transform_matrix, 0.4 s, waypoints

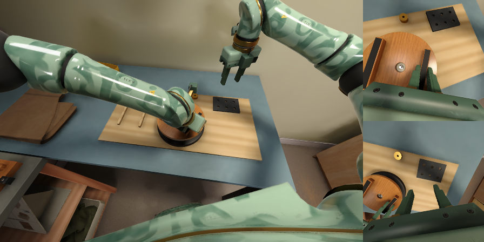R 520 -294 178, 1 0 -100, 8 -100 0, 50. L 423 -125 88, 32 -37 -87, -77 -64 -1, 17. Camera 162 -17 501, 55 -13 -82, -23 -97 0
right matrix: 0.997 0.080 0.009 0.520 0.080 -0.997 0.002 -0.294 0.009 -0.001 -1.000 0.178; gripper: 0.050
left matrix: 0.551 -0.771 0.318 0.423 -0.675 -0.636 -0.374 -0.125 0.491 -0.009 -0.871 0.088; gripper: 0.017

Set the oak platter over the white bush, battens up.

right matrix: 0.997 0.080 0.009 0.520 0.080 -0.997 0.002 -0.294 0.009 -0.001 -1.000 0.179
left matrix: 0.552 -0.771 0.318 0.423 -0.675 -0.637 -0.374 -0.125 0.491 -0.008 -0.871 0.080; gripper: 0.029
